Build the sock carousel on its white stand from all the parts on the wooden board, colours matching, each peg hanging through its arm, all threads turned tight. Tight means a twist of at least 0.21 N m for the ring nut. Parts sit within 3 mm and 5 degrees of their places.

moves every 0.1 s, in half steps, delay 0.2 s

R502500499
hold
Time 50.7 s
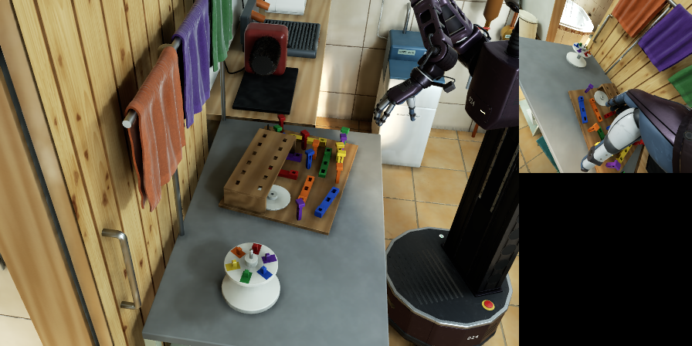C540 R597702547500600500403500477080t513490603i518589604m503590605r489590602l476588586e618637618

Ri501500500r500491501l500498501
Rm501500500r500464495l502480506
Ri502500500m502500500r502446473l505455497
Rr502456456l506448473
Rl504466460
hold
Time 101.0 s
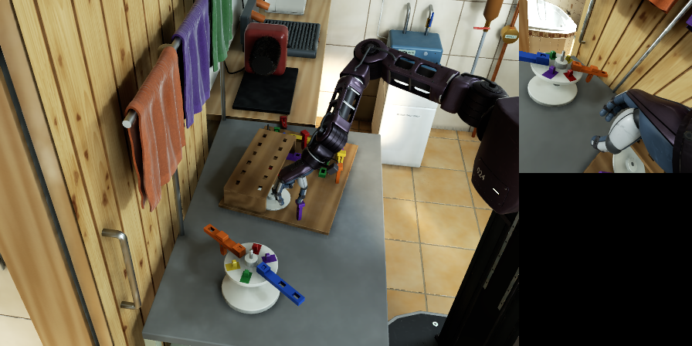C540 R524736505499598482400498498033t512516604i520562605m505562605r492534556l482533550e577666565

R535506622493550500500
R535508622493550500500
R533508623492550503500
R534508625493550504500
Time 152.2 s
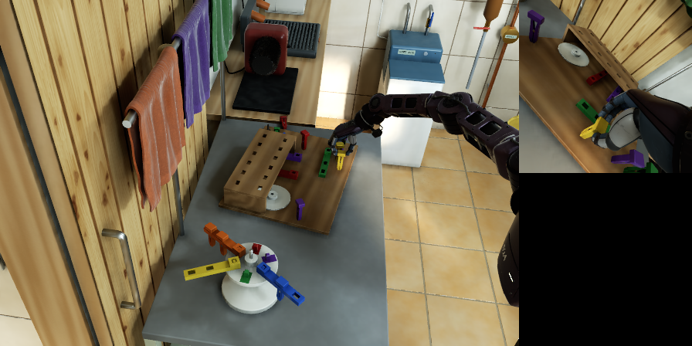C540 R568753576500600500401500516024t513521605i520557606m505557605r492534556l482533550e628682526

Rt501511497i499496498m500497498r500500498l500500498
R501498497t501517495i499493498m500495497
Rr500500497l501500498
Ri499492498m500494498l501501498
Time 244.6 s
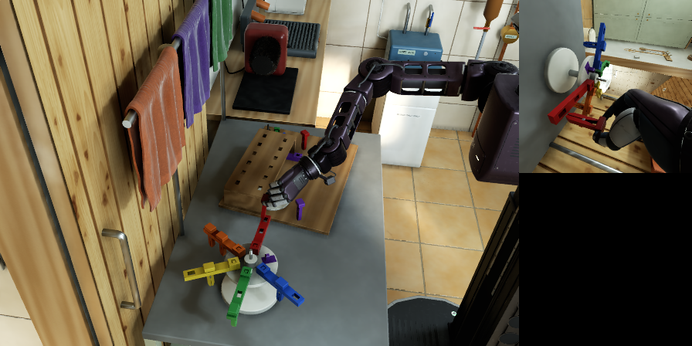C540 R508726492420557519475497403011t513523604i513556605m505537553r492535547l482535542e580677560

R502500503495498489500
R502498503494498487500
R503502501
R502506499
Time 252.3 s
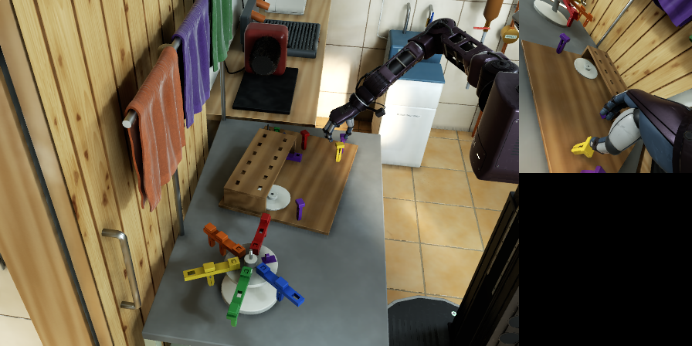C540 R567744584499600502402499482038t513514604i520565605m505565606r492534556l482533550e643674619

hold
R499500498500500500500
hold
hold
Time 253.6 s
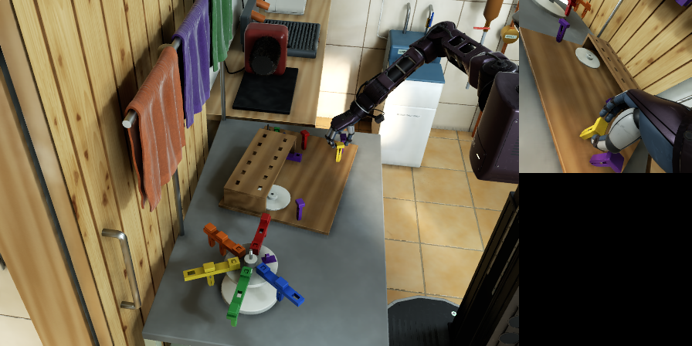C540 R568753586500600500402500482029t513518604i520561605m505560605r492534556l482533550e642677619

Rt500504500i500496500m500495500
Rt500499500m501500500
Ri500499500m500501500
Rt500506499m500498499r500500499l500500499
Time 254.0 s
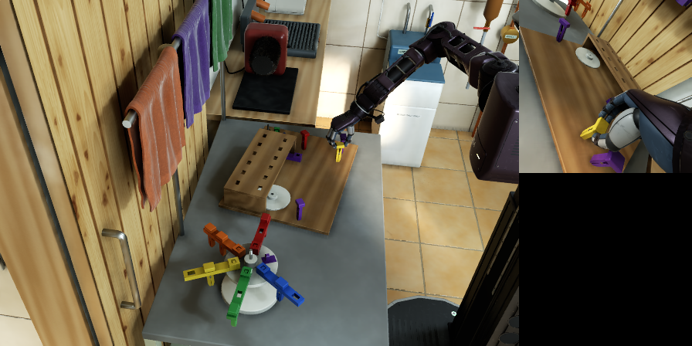C540 R568753586500600500402500482023t513520605i520557605m505556605r492534556l482533550e642677619

R501486497t501514497i500497499m500494498r500500498l500500498
R501464497t501517496i499494498m500492497r500500497
R499434498t501514496i499493498l501500498
R502410499i499492498m499491497r500500498l501500498
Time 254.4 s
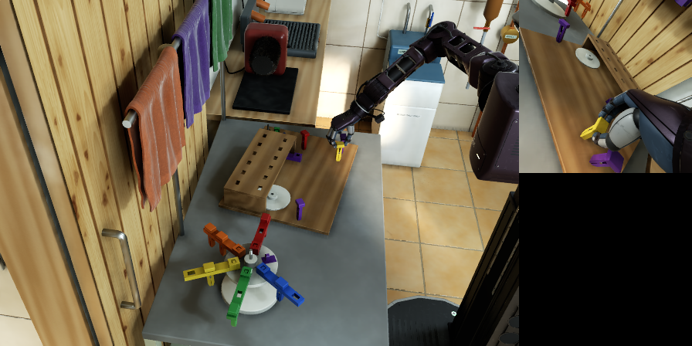C540 R568750586500600500402500482022t513522604i520557605m506556605r492534554l482533549e643676619

R501396497502500499500r500500498
R501398497r500500498l500500498
R501410497
R501432497t501515496i499494498m500493497r500500498l500500498
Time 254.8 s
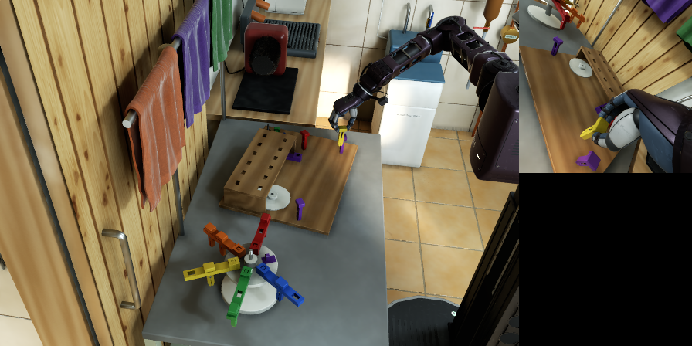C540 R568734586500600500402500482021t513521604i520556605m505555605r492534552l483533547e647672620

R501454497
Rr500500498l500501498
R499494498
hold
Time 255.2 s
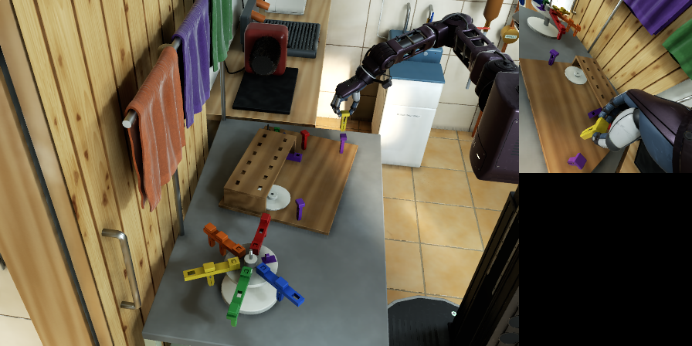C540 R568722586500600500402500482021t513521604i519556605m505555605r492533550l482533545e650670620

Rm500493498r499501499l500501499
hold
hold
B500502504
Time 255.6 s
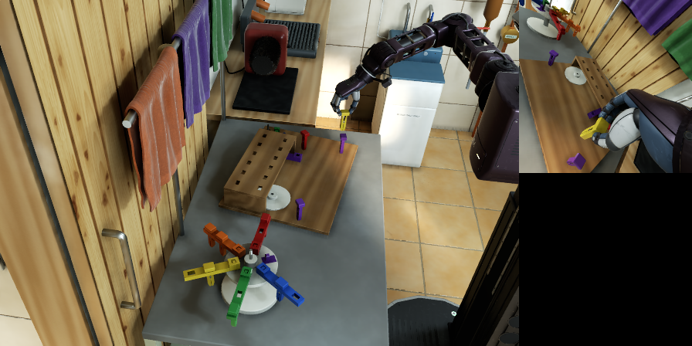C540 R568722586500600500402500482021t513521604i519556605m505555605r492534548l482534543e650670620

Rt500515496r500501499 B502509515
B504518531
B506528547
B506536560
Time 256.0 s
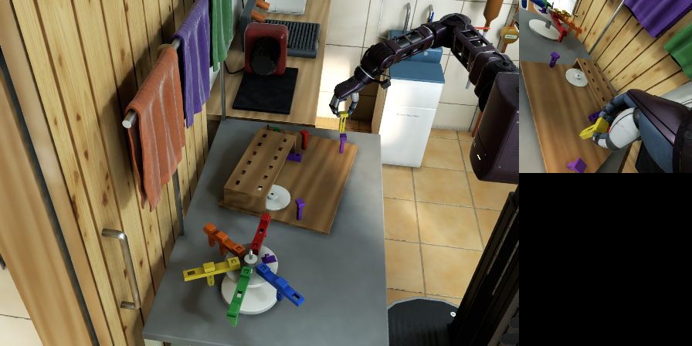C540 R564722580500600500402500478021t512521604i519556605m506555605r491535547l482535543e644670616

R497498492 B507542568
B507544573
B507544574
B507541570
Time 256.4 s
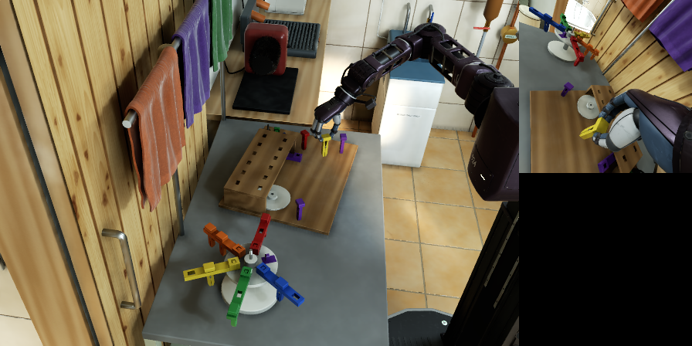C540 R548722548500600500407500463021t512521604i519556605m506555605r491535547l482535543e625670601

B506537562
B505529549
B504520535
B502510518
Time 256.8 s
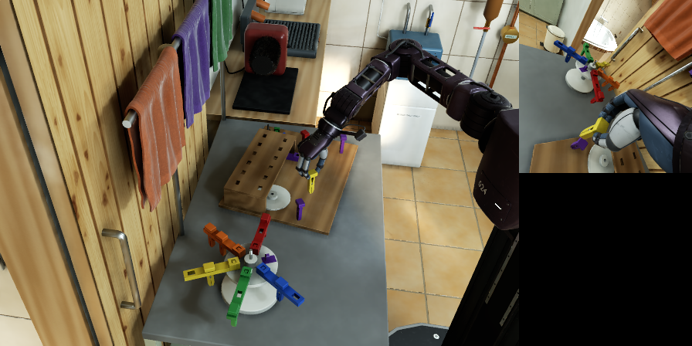C540 R536722509500600501416501446021t512521604i519556605m506555605r491535547l482535543e602670575

Rt502515496i500494499m499492497r500501499 B502505510
B506508517
B512517534
R499500487 B517525550
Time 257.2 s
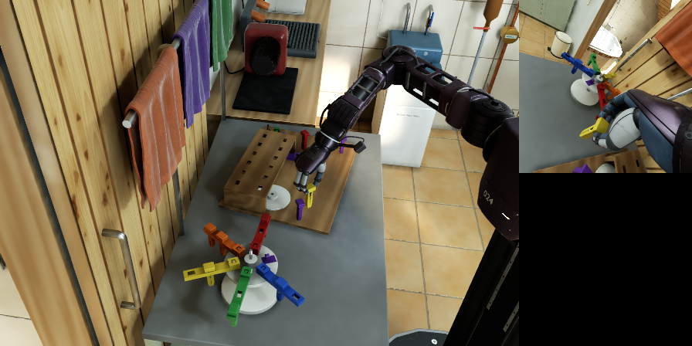C540 R535722498500600500419500442021t513521604i520556605m505555605r492536547l482535543e595670564

B521532562
B524536571
B524538574
B523537574
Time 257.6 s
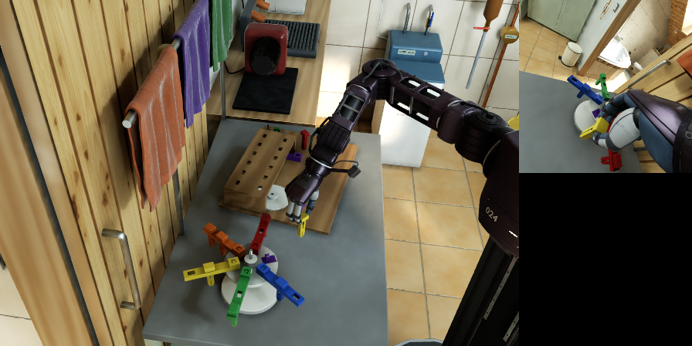C540 R527722460500600500430500428021t513522604i520556605m505555605r492536547l482535543e574670536

B522535569
B520530559
B516523547
B510515531
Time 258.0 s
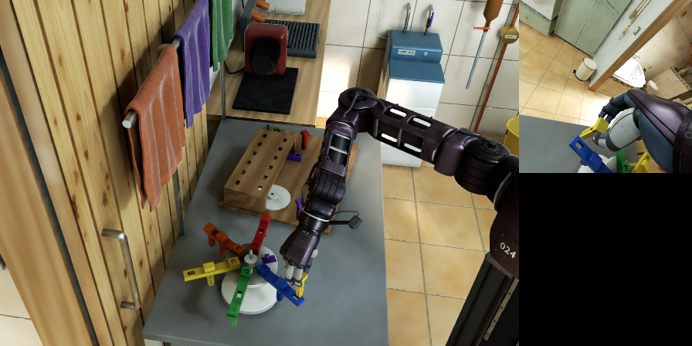C540 R526722417500600501445501416021t513522604i520556605m505555605r492536547l482535543e557670501

B504507514
hold
hold
hold
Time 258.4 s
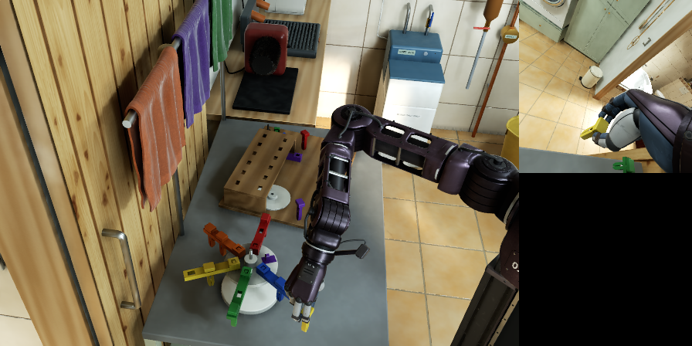C540 R527722405500600501450501413021t513522604i520556605m505555605r492536547l482535543e554670491

hold
hold
hold
hold
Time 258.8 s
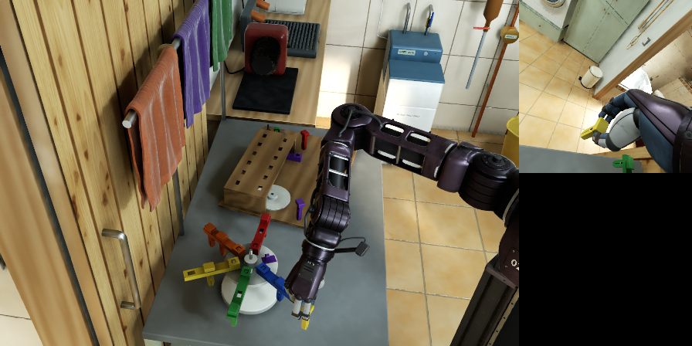C540 R527722406500600500450500413021t513522604i520556605m505555605r492536547l482535543e554670491

R481500512500506500500
R459500526500514500500
R434498542502524499500
R417498553502530499500
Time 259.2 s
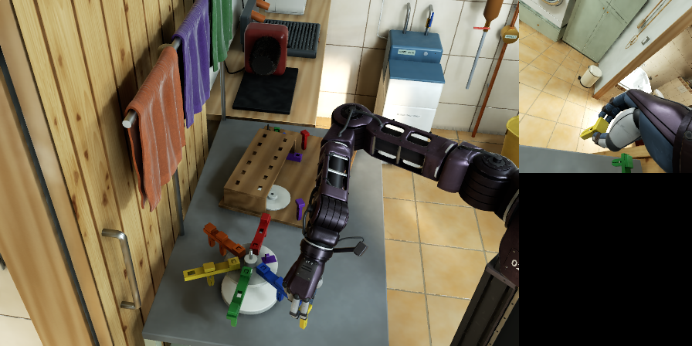C540 R525722407500600500448500415021t513522604i520556605m505555605r492536547l482535543e554670491

R404498558502534499500
R399500562500536500500
R398500563503536501500
R398500563503536501500
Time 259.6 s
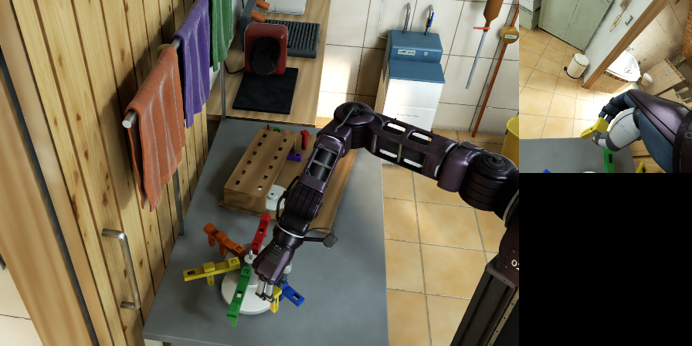C540 R506722419502600501430502429021t513522604i520556605m505555605r492536547l482535543e555670493

R399498562503536501500
R398498563500536500500
R398498563500536500500
R401500560502534499500e473496458
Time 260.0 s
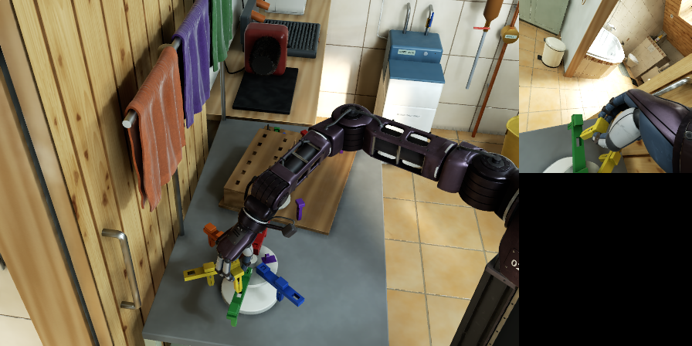C540 R485722432503600501415503448021t513522604i520556605m505555605r492536547l482535543e553670490

R408500556503532501500e469496451
R421500548501528502500e471498450
R443512534501522502500
R467522519501512502500
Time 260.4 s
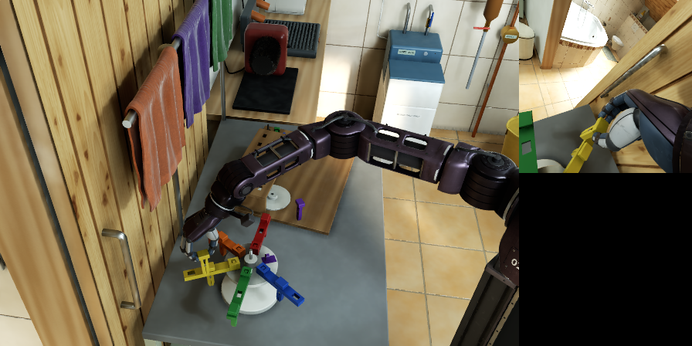C540 R469722443504600501406504465021t513522604i520556605m505555605r492536547l482535543e549670483

R486520509
R499508503501502502500
hold
hold
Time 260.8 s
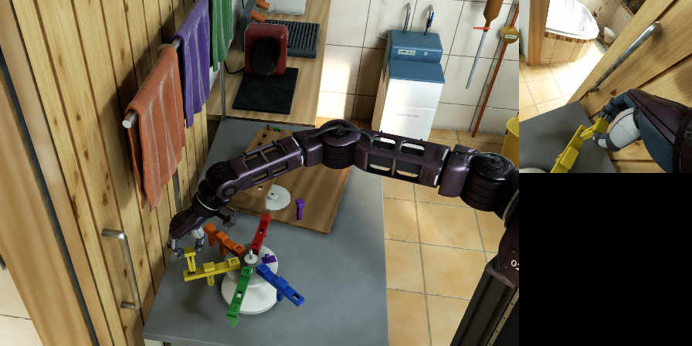C540 R463726447504600501404504473021t513522604i520556605m505555605r492536547l482535543e546671477

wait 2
R502498499
R500500496499498503500
R498502494499494506500
R500506496
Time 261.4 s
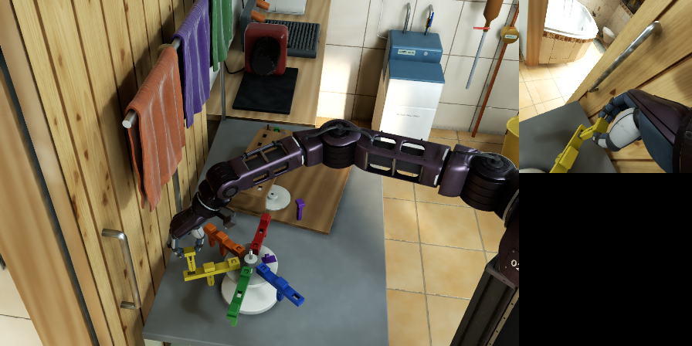C540 R463726447504600501404504473021t513522604i520556605m505555605r492536547l482535543e546671477

R502508499
R504510500
R503508498
R503508498
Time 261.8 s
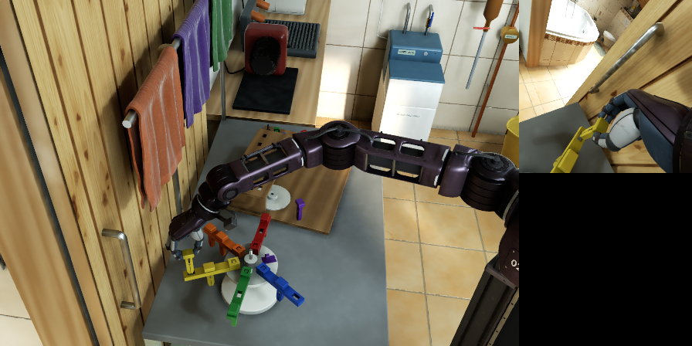C540 R462727446501600500404501471021t513522604i520556605m505555605r492536547l482535543e546672477

R503508498
R504510500
R504508500
hold
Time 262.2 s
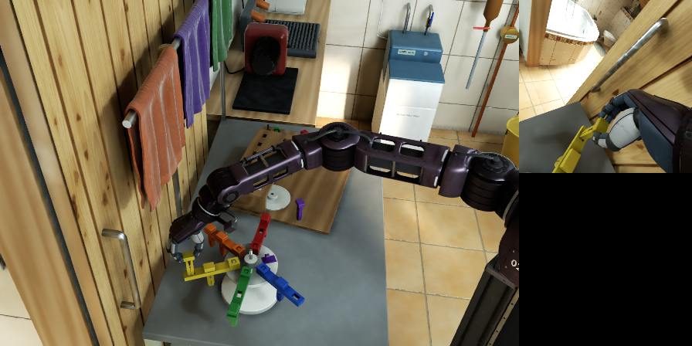C540 R462730446501600500404501471021t513522604i520556605m505555605r492536547l482535543e545673476

R503500498
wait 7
R504514500
R504530500
R504542500
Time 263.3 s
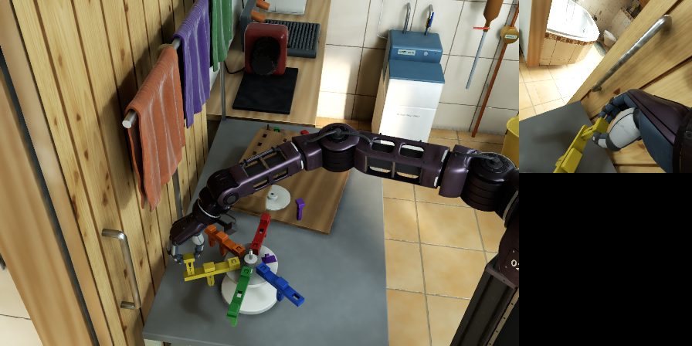C540 R462730446501600500404501471021t513522604i520556605m505555605r492536547l482535543e545673476

R504542500
R504536500
R504528500t501514497i498493498m500491496
R504516500
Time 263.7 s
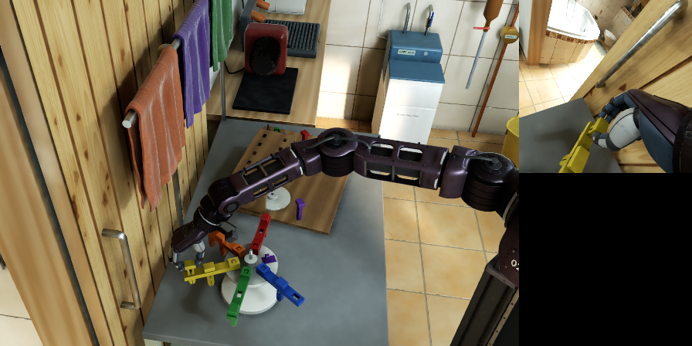C540 R462738446501600500404501471021t513522604i520556605m505555605r492536547l482535543e545676475

R503508498t501511498i499495499m500493498
R503504498t500504499i501499500m500498500
Rt500499499i501502500m500502500
Rt500497500i501504500m500504500
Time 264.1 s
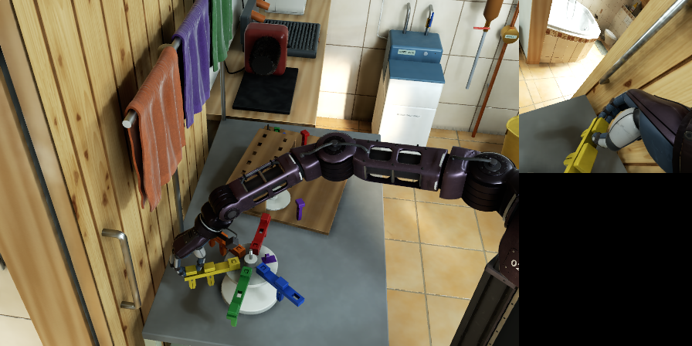C540 R462742446501600500404501471022t513521605i519556605m505555605r492536547l482535543e545678474

Rt500497500i500504500m500504500
Rt500497500
Rt500499500i500502500m500503500r500499503l500500502
Rl500499503
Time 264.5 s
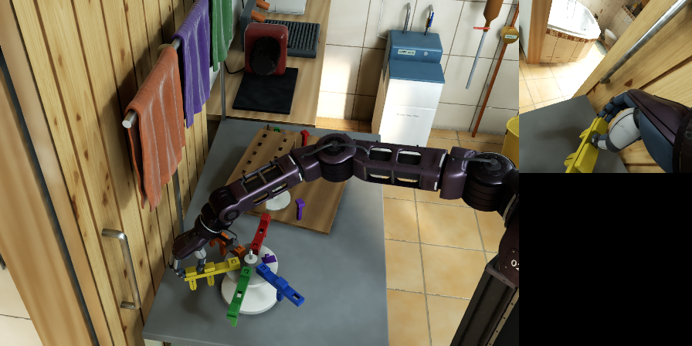C540 R462742446501600500404501471027t513518604i520559605m505558605r492536547l482535543e545678474

Ri500501500r500498506l500498505
Rr500499503
Rl500500503
Rr500500502l501500501
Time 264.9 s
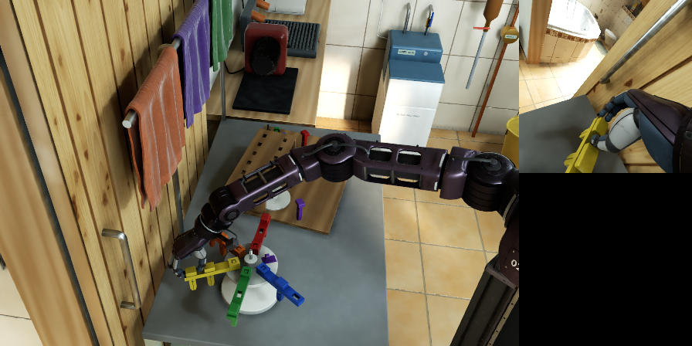C540 R462742446501600500404501471031t513517604i520561605m506561605r492535550l482534546e545678474

Rl501500501
Rl500500501
R504486500r500500502l500500501
R504466502l500500501
R509458522500508500500t500496500i500504500m500504500
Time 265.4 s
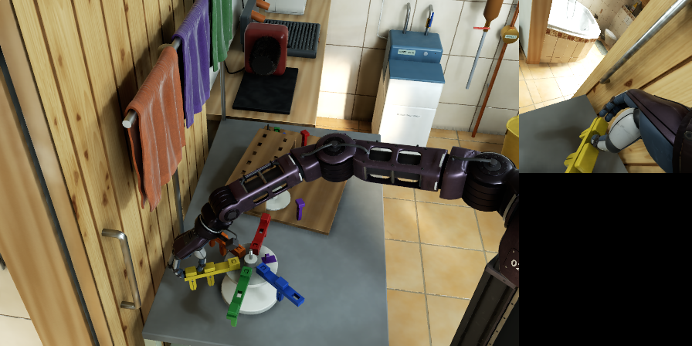C540 R462742446501600500404501471031t513517604i520561605m506561605r492534554l482533549e545678474

R520466554500520500500
R529482586500530500500
R532494603500536500500
R532500603500536500500
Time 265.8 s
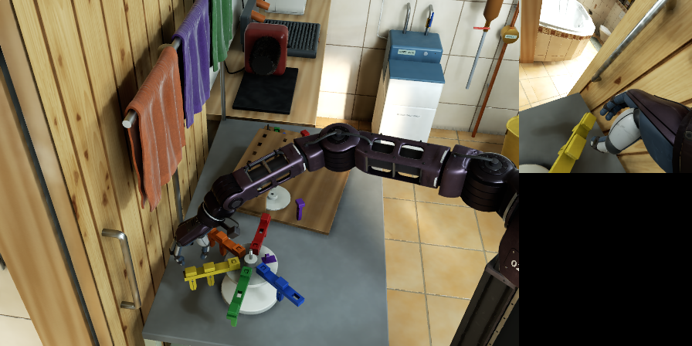C540 R464736453501600500402501479037t513514604i520564605m506565605r492534555l482533550e547675479

R529502591501532502500
R526502574501526502500
R520502558500520500500
R514502536500514500500
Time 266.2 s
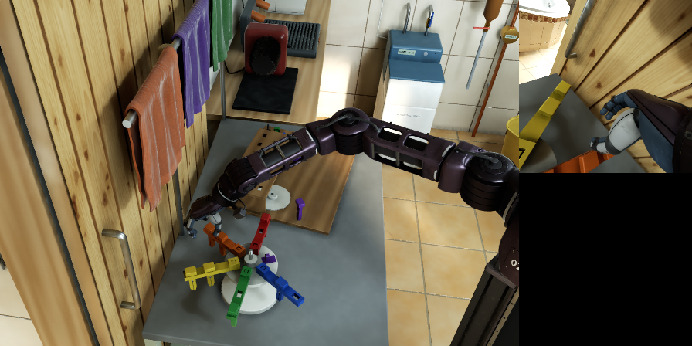C540 R470736472501600500400501501039t513514604i520565605m506565605r492534555l482533550e554673491

R506500517
hold
hold
hold
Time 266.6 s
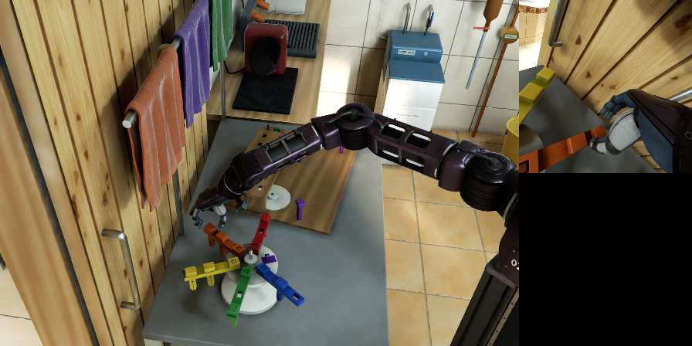C540 R472736479500600500400500509039t513514604i520565605m506565605r492534555l482533550e557672495

hold
B500500499
B498498492
B496495477
B493491460
B490487445
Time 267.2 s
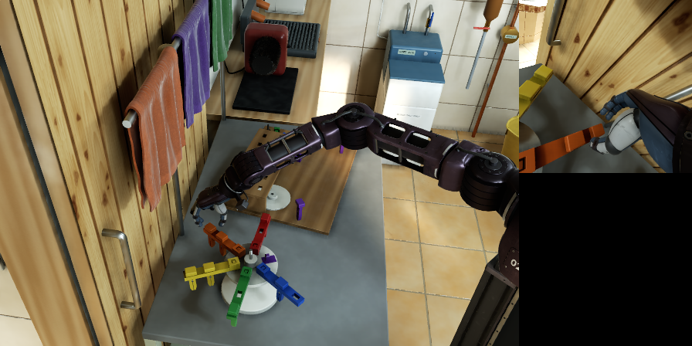C540 R473736481500600500401500511039t513514604i520565605m506565605r492534555l482533550e558672496

B487485435
B486484428
B486484426
B486484427
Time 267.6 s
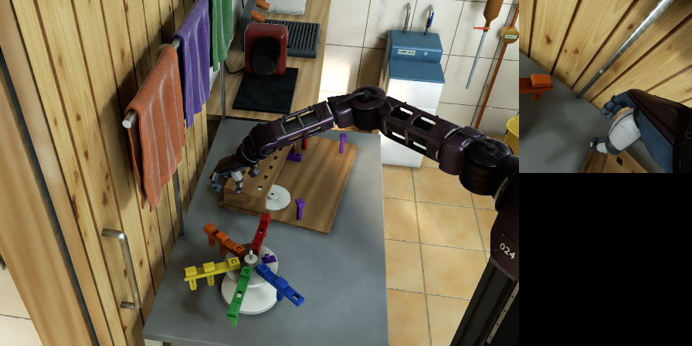C540 R484737518501600500404501527039t513514604i520565605m506565605r492534555l482533550e569672515

B487485433
B490487444
B493490457
B495494474
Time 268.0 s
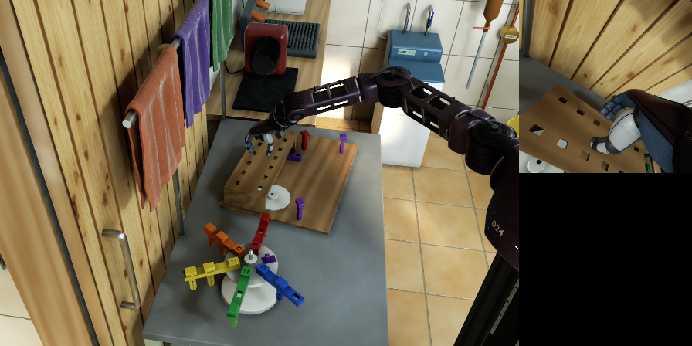C540 R506736558500600500411500545039t513514604i520565605m506565605r492534555l482533550e589672540

B498498489
hold
hold
hold
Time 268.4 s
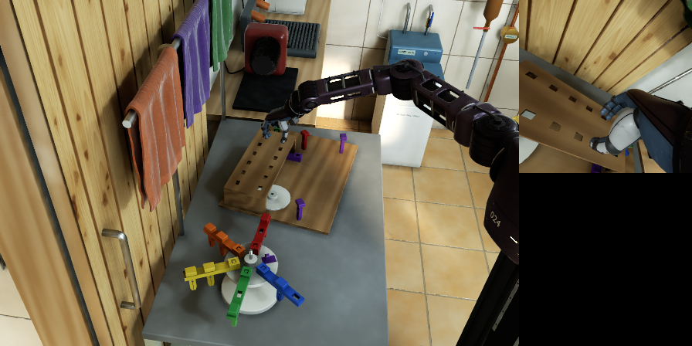C540 R515736571500600500414500551039t513514604i520565605m506565605r492534555l482533550e599672549

hold
hold
hold
hold
